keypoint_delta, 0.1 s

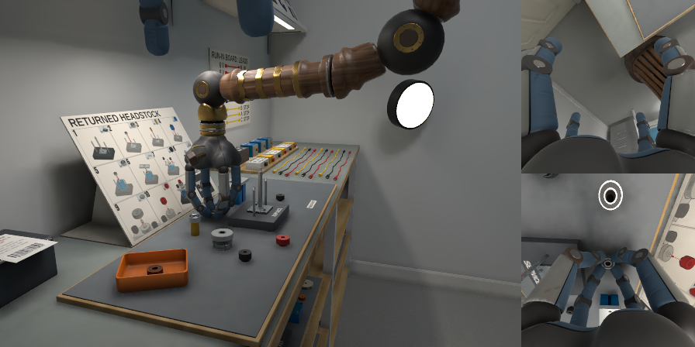R -110 284 838, 0 100 0, -49 0 87, 20, tips 0 -20 179, 20 0 179, 0 20 179, -20 0 179. L -112 -47 249, 0 100 0, 14 0 99, 195, tips 0 110 179, 110 0 179, 0 -110 179, -110 0 179. Base. Camera 322, 0 23 97, 100 0 0

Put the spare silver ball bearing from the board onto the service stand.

R502468500494499512508499486t500507496i489500494m500489494r512500494 L500500500 B500500500
